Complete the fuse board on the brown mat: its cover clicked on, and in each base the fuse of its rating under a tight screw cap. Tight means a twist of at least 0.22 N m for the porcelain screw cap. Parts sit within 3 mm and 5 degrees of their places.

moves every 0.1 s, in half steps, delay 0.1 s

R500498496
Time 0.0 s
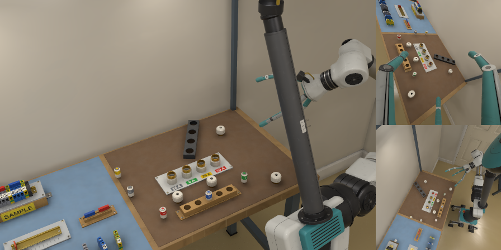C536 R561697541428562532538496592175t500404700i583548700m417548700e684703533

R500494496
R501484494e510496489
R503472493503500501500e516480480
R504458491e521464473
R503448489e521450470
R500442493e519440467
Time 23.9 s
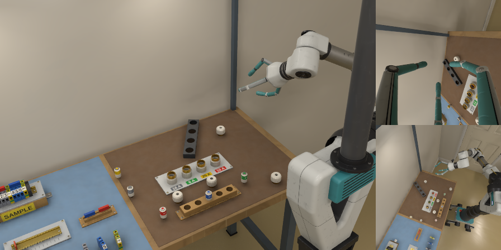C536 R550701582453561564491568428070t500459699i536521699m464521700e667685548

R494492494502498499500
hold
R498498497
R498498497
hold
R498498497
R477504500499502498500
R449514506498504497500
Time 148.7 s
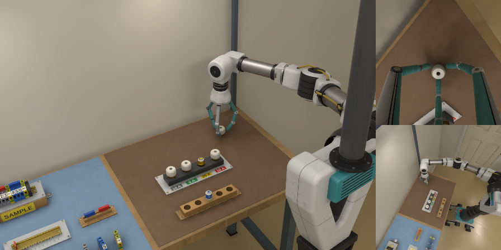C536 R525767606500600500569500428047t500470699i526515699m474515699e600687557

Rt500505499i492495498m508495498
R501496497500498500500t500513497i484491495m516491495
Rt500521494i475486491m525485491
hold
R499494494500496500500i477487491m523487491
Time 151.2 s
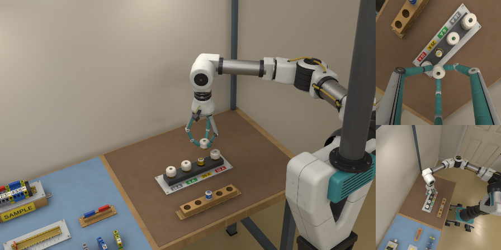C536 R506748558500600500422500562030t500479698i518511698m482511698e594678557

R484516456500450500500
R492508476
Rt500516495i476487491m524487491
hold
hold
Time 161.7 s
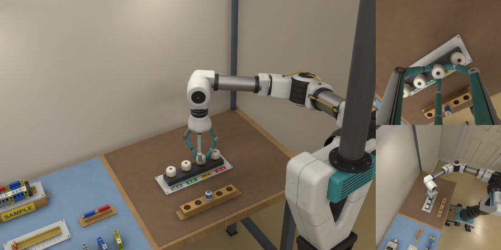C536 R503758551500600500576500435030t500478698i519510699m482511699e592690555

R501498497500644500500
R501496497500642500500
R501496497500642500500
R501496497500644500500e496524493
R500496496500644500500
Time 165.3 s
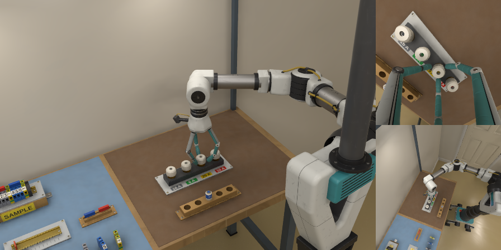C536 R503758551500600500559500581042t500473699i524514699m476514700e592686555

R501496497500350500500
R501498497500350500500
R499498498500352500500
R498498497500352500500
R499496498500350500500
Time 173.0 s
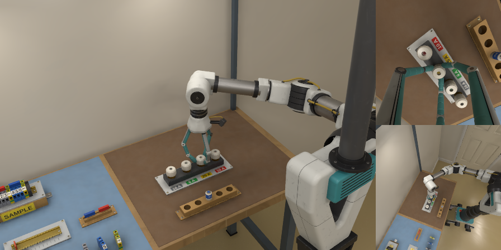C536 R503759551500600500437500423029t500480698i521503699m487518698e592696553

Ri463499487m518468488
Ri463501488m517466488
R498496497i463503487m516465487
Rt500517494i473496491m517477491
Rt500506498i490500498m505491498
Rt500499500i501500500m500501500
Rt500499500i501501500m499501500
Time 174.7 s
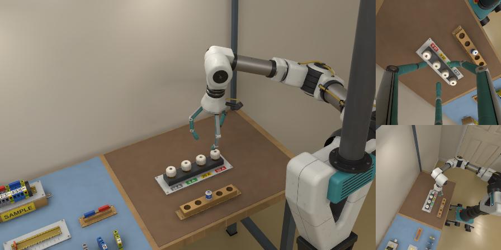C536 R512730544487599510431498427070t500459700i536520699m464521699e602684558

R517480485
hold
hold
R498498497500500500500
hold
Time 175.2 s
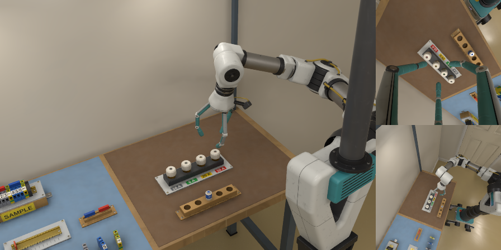C536 R515726542484598513431498427070t500459700i536520699m464521699e607682559

hold
hold
hold
hold
hold
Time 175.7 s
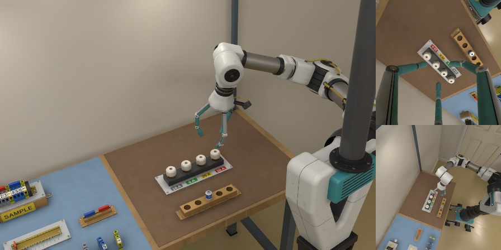C536 R515726542483598513431498427070t500459700i536520699m464521699e607682559

hold
hold
hold
hold
hold
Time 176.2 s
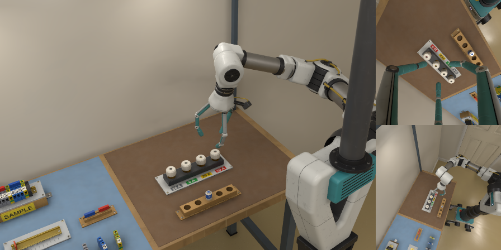C536 R515726542483598513431498427070t500459700i536520699m464521699e607682559

done
